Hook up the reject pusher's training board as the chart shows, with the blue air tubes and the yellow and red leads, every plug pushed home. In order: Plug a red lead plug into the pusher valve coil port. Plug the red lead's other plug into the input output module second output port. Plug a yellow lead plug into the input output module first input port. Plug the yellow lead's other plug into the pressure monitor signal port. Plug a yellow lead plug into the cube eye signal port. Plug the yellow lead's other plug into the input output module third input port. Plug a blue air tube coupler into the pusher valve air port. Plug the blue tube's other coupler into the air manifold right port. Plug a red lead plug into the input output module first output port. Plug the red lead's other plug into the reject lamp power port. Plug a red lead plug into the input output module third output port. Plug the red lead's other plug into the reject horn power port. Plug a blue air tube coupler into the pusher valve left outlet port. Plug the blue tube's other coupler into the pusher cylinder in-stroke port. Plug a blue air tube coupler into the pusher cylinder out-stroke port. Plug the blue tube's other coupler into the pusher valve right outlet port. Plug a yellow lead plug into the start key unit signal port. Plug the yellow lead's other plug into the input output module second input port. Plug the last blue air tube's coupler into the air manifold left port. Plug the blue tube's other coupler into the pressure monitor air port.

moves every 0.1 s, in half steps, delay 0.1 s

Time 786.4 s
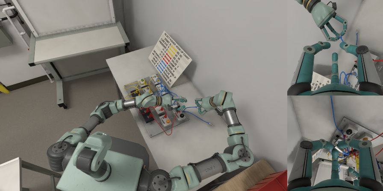C555 R592721381479591535407492465011t500487631i515507632m491505631e601676290 L565708380598521504493550414029t500523647i520489646m481488647e438715371

R489494504 L553540501
Rt500503498i489492491 L531524501
L516514499
Rm505503499
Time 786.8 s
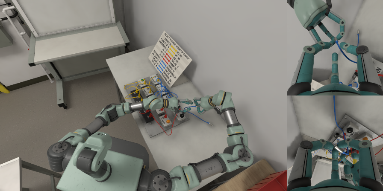C555 R590721382478590537408493460011t500487631i515507632m491505631e601677290 L574715380598520504493550414029t500523647i520489646m481488647e447716366

hold
L497496496
hold
hold
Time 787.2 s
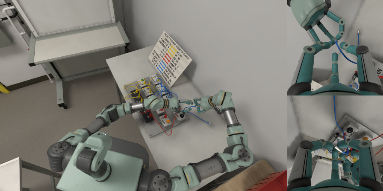C555 R590721382478590537408493460011t500487631i515507631m490505631e601677290 L575716380598520505494550414029t500523647i520489646m481488647e448716366

hold
L501498494501498496500
L509502492503494491500
L520506488504492487500
L530510487504488487500
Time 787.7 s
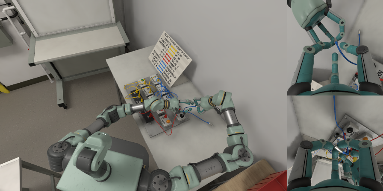C555 R590721382478590537408493460011t500487631i515507631m490505631e601677290 L576716380598518506496551414029t500523647i520489646m481488647e449717365

L537506490504490489500
L536506496
L528502499
L520500501
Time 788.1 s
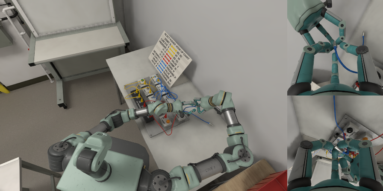C555 R590721382478590537408493460011t500487631i515507631m490505631e601677290 L583718379599512511503553415029t500523647i520489646m481488647e455722358

hold
hold
hold
Lt500496500i497502500m504503500
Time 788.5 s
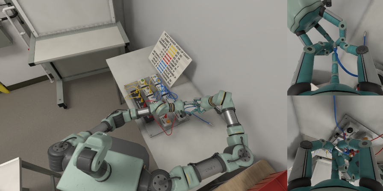C555 R590721382478590537408493460011t500487631i516506631m491505631e601677290 L585718380599512512503553415029t500522647i520489646m481488647e458720358

Ri488494491 Lt500489500i491506500m509506500
Lt500493497i492505496m509506495
Lt500498500i498501500m503502500
Lt500499500i499500500m502501500
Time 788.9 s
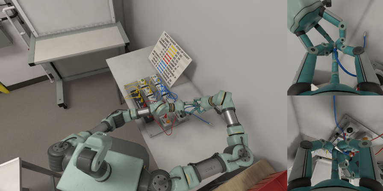C555 R590721382477590537408493460011t500487631i515507631m490505631e601677290 L585718379599512512503553415012t500514645i513493645m488493645e458720358

Lt500488495i486508493m514508492
Lt500480489i476514484m524514483
Lt500485492i481511488m519511487
Lt500483490i480512485m522512484
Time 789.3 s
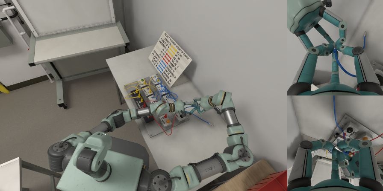C555 R590721382478590537408493460011t500487631i515507631m490505631e601677290 L585718380599512512503553415008t500512645i511494645m490495645e458720357

Li479512485
Lt500482490m523513484
Lt500482489i478513484m524513482
hold
Lt500481489i477514483
Lt500481488i477514482m525514480
Lt500480488i476514482m526514480
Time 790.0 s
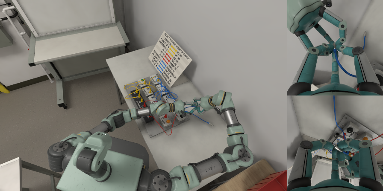C555 R590721382478590537408493460011t500487630i515507631m490505631e601677290 L585718380599512512503553415007t500512645i510494645m490495645e458720357

Li475515481m526514479
L495494495t500479487i475515480
Lm527515478
Lt500478486i474516479m528515477
hold
Li473516478m529516476
Lt500477485i472516477m530516475
Li472517477
Rt500501500i493496496m503501499
Rt500499500i499500500m501500500
Rt500498500i501500500m499501500
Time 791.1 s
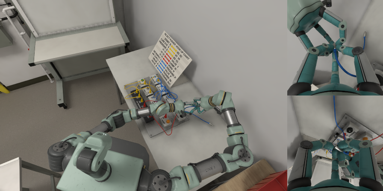C555 R590720382478590537408493460012t500487631i516508631m490506631e601677290 L585718379599512512503553415007t500511645i510494644m490495645e458720357

Rt500497500i502501500m497502500
Rt500496500i502501499m496502500
Rt500493501i504503500m492505501
Rm491505501
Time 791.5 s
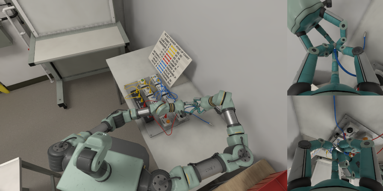C555 R590721382478590537408493460019t500483631i518509631m487507631e601677290 L585718379599512512503553415007t500511645i510494644m490494645e458720357

R496496499t500496501i501502501m493504501
Rt500498501i499500501m496503501
Rm500501501
R502496500 L489496496
R514498500m501499500 L479494495
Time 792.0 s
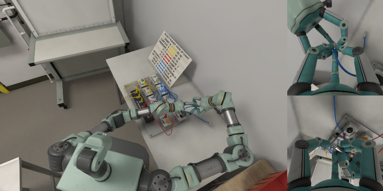C555 R590721382478590537408493460030t500478632i520511633m479512632e601677290 L585718379599512512504553415007t500511645i510494644m490494645e458720357

R535498500 L464492494
R557494498 L456490489
R579490485496504499500 L449494484500502502500
R595488462487512498500 L449500476499506506500
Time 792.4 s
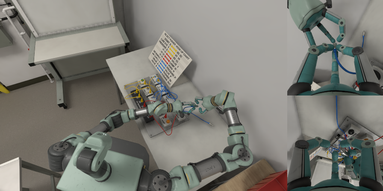C555 R595721382477590537408493460029t500477632i519511633m480511632e601677291 L581718379599512512504553415007t500511645i510494644m490494645e454723358

R601490436479524497500 L450506470498510513500
R597494416471534497500 L455510465497512517500
R589498404466540494500 L457510463497514519500
R582502397464544492500 L461514462497516521500
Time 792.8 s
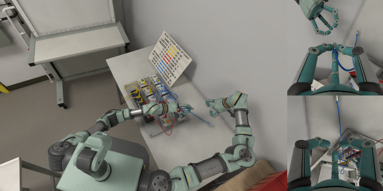C555 R611720374482594530405491471029t500477632i519511633m480511632e601674289 L573719375598518508497552415007t500511645i510494644m490494645e447725361

R573504394466546490500 L463514464498518523500
R564506398466546490500 L467514463498518523500e484468527
R555506405470542489500 L472512468497516521500e490470522
R543506420474536488500 L477510470497514517500
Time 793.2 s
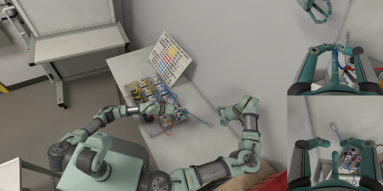C555 R625721357492599514400492498029t500477632i519511633m480511632e603671283 L567722369595530498483550415007t500511645i510494644m491494645e442720367

R532504438480530489500 L482508479496510515500
R521502456486520492500 L487504484498506511500i471516476m528517475
R511500472491512495500 L490502490499504506500
R504498485495506497500
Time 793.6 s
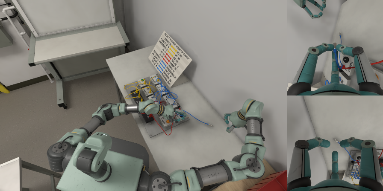C555 R632722345499600502402499517029t500477632i519511633m480511632e603670279 L564724365592538492473546415007t500511645i510494644m491494645e440717369

R499496494 L495498495500502502500
L497496496
hold
hold
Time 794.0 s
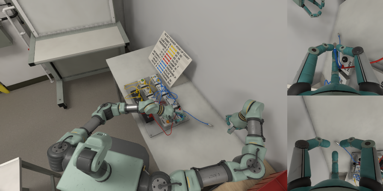C555 R633723343500600500402500520029t500477632i519511633m480511632e603670278 L563725364591539491472546416007t500511645i510494644m490494645e440716370

hold
hold
L498498498
hold
hold
L498498498
hold
L498496498
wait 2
L501496494 B500500502
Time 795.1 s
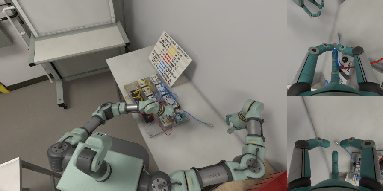C555 R633723343500600500402500520029t500477632i519511633m480511632e603670278 L564725364591540491471546416007t500511645i510494644m490494645e440716370

L504496489500502500500 B500500505
L509498482500504500500 B500499510
L514498477500506500500 B500499513
L519498470500508500500 B500499517
